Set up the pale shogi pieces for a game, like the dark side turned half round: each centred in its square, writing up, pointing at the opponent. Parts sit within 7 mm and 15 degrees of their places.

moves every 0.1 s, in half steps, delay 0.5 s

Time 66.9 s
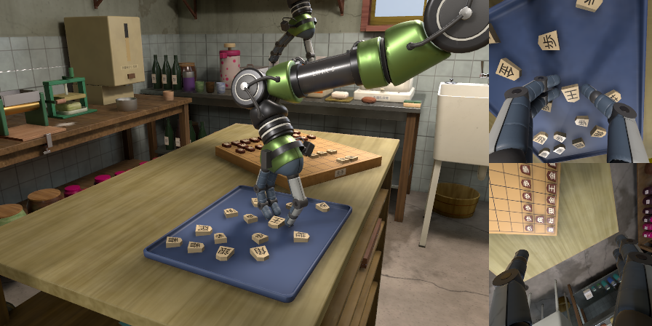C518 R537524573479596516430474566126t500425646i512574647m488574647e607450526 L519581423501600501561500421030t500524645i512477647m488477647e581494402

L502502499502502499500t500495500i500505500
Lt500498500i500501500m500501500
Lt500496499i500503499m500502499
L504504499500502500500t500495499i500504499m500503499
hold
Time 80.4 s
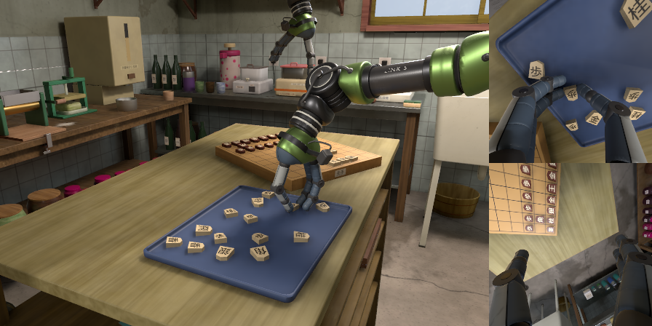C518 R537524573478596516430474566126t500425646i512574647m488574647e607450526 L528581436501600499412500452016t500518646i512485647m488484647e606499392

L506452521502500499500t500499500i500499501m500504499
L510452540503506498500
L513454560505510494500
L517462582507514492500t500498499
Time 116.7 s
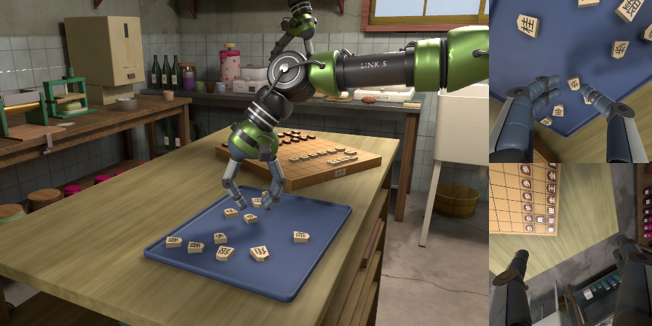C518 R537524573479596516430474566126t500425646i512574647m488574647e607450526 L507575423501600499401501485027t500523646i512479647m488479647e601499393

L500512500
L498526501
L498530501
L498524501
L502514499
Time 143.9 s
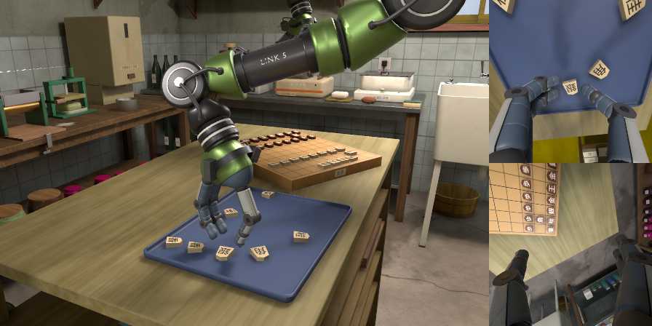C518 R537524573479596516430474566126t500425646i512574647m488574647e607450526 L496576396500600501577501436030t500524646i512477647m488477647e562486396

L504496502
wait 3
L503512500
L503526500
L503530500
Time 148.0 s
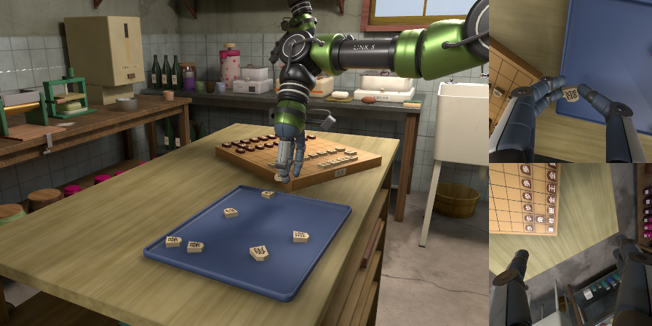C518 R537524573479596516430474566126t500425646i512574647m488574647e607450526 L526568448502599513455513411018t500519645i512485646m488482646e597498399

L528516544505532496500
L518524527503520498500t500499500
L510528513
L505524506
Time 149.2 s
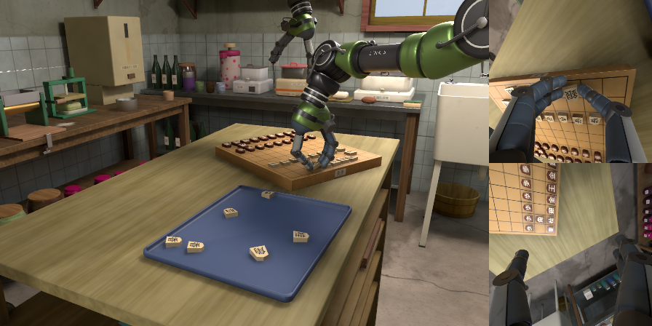C518 R537524573479596515430474566126t500425646i512574647m488574647e607450526 L544574479518597514407521470018t500519645i512485646m488482646e598497406

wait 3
Lm500503499
Lt500499500m500501500
L500498497500498500500t500501500i500499500m500499500
Lt500502500i500497500m500498500
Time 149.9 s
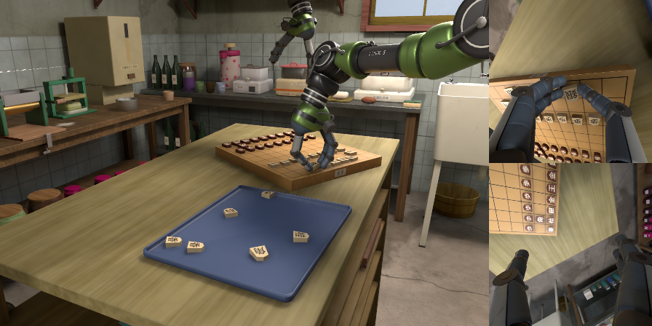C518 R537524573479596515430474566126t500425646i512574647m488574647e607450526 L544574479518598514407521470018t500519645i512485646m488482646e597497406

L500488497500500500500t500504500i500496500m500497500
L502476496t500504500i500495500m500496500
L499464488i500495501
L492464473500500503500t500502500i500496501
L481474452498498504500i500497501
L472486429496496505500i500498500
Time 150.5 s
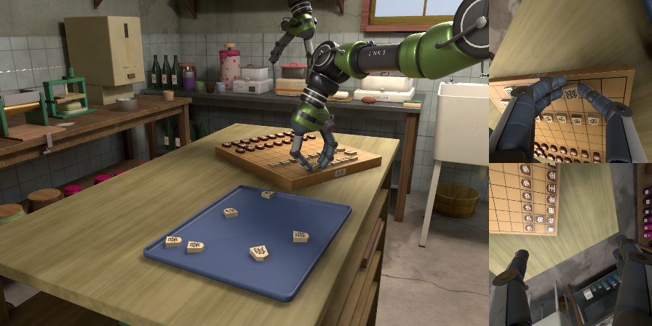C518 R537524573479596515430474566126t500425646i512574647m488574647e607450526 L544574478518597514407521469020t500520645i512485646m488481647e597497406

L461496404496492505500
L452500383495488506500
L445502366493486508500
L442502359492484509500
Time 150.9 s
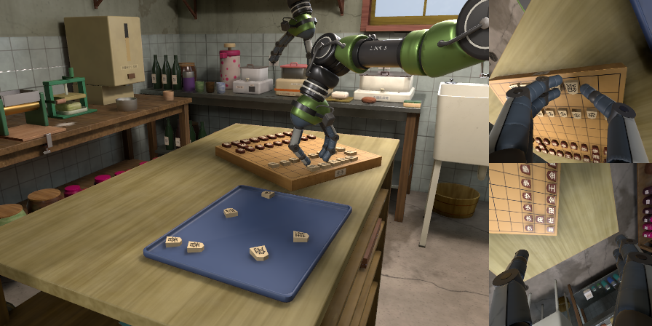C518 R537524573479596515430474566126t500425646i512574647m488574647e607450526 L543569477517598514407521469028t500524646i512479646m488477647e598497404

L441508354492482509500
L441516354492480509500
L440526353492478509500
L438530354492478509500
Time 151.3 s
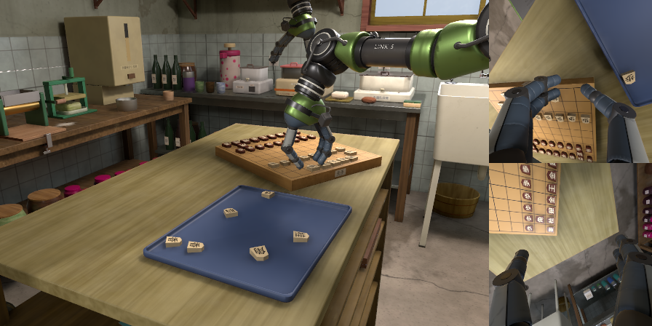C518 R537524573479596515430474566126t500425646i512574647m488574647e607450526 L537568462514598512408517465030t500524646i512477646m488477647e602498397

L442528359492480509500
L444522365492482509500
L451516382490484507500
L459512398492486506500
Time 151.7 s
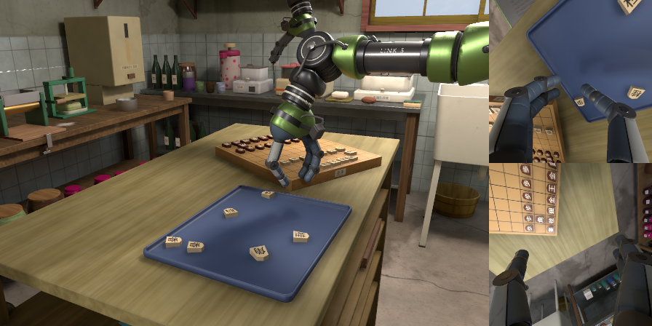C518 R537524573478596515430474566126t500425646i512574647m488574647e607450526 L528569441509599510411512457030t500524646i512477646m488477647e607499390

L471508424494490505500
L478504444495494504500
L486500468
L493498480497498502500
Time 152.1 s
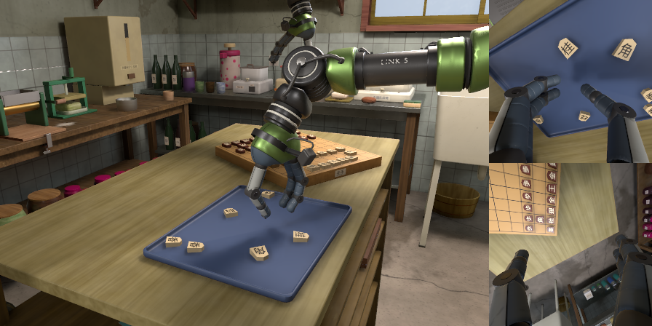C518 R537524573478596515430474566126t500425646i512574647m488574647e607450526 L515574413503600506417506444030t500524646i512477646m488477647e608499390

hold
hold
hold
hold
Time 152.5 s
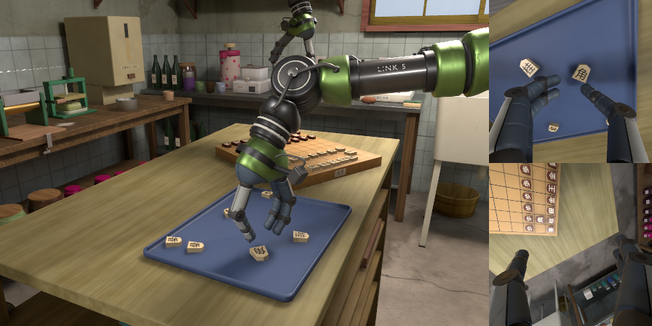C518 R537524573479596516430474566126t500425646i512574647m488574647e607450526 L509576398500600503421502439030t500524646i512477646m488477647e605499390

hold
hold
L503500500
hold
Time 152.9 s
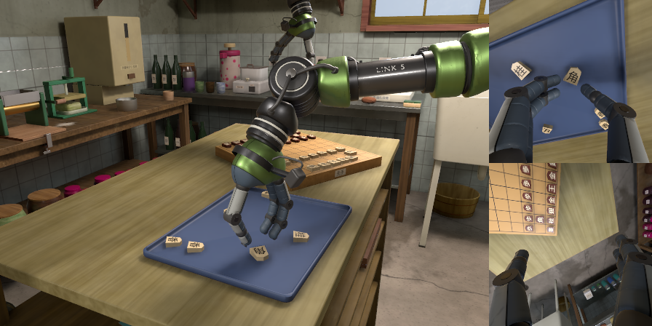C518 R537524573479596516430474566126t500425646i512574647m488574647e607450526 L508576396499600501422500438030t500524646i512477646m488477647e605499390

hold
L500506503
L496512505
L495518504
L497522502
L500522500
L502516499
L502508499
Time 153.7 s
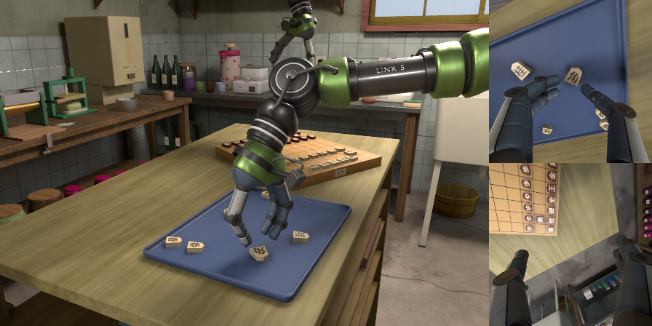C518 R537524573479596516430474566126t500425646i512574647m488574647e607450526 L508577396499600501422500438030t500524646i512477646m488477647e605499390

hold
hold
Lt500496500i500504500m500504500
Lt500495500m500505500
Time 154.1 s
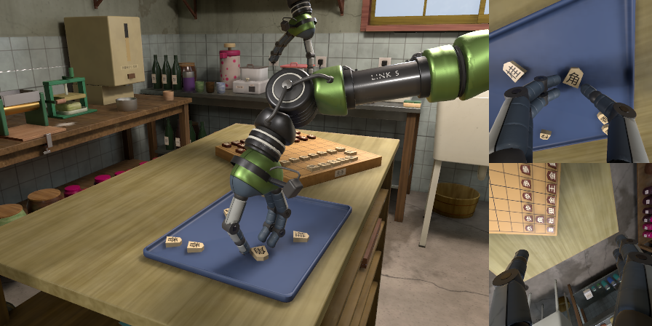C518 R537524573479596516430474566126t500425646i512574647m488574647e607450526 L507580397500600501422500438030t500524646i512477646m488477647e603499391

L503502500500498500500t500495500i500504500m500505500
Lt500499500i500501500m500501500
L503502500t500496499i500503499m500503499
L503502500502498499500t500495498m500503499
Li500503499
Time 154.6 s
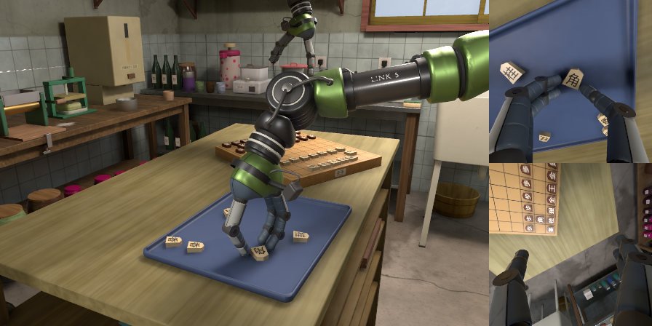C518 R537524573479596516430474566126t500425646i512574647m488574647e607450526 L507581396499600501422500438027t500522646i512479646m488479647e602499391

L502500499500498500500t500497499
L502488499500500500500
L503476500500502500500
L505464506501496502500t500498500
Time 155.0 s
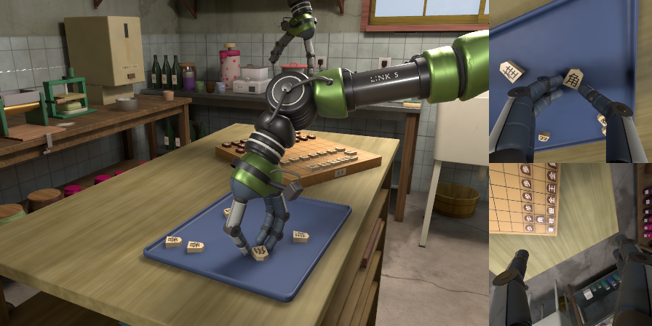C518 R537524573479596516430474566126t500425646i512574647m488574647e607450526 L507581397499600501422500437021t500519645i512481646m488483646e602499391

L508462514501486504500t500499500
L512472529500468507500
L517484542503452508500
L521490562504432509500
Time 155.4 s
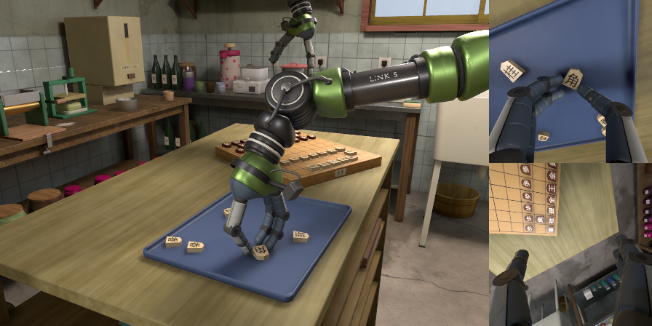C518 R537524573479596516430474566126t500425646i512574647m488574647e607450526 L507581397499600501423500437018t500518645i512481646m488484646e602499391

L525492574508418511500
L528492584512406513500
L529490588518400514500
L533486590525398514500
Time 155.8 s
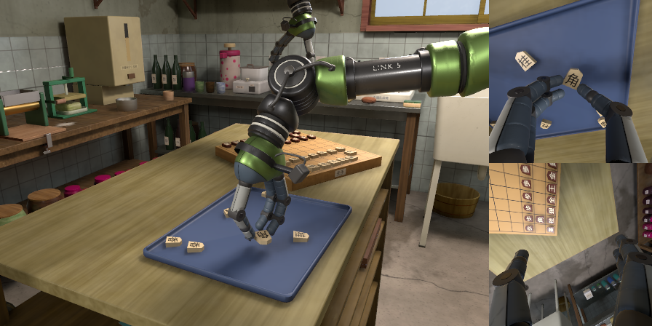C518 R537524573479596516430474566126t500425646i512574647m488574647e607450526 L508575400497600501430499428019t500519645i512481646m488484646e604499391

L531480592530398513500
L533476590534398509500t500498499
L531474592538398504500t500497499i500504499
L531474592540398497500
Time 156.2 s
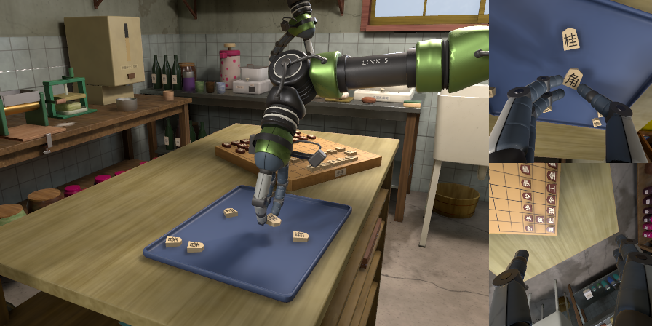C518 R537524573479596516430474566126t500425646i512574647m488574647e607450526 L512574413488599503472500404019t500519645i512481646m488484646e601499393

L530476593541400492500
L530484593538400484500
L530492593535400476500
L528498594532398473500
